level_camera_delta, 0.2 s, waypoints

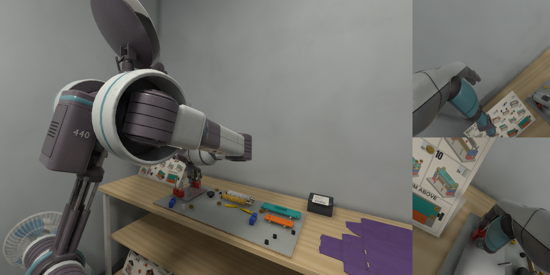R -67 501 1339, -1 100 3, 56 -2 83, 15, tips 21 39 154, 30 74 155, 6 75 154. L -238 -19 1480, 0 100 0, -70 0 -71, 119, tips 21 13 152, 30 -129 154, 6 -130 154. Camera 550, 1 14 99, 100 -4 0

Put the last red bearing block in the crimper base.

R500500500500500500499t500499500i500501500m500501500 L524528481500520500487t500490501i500510501m500510500
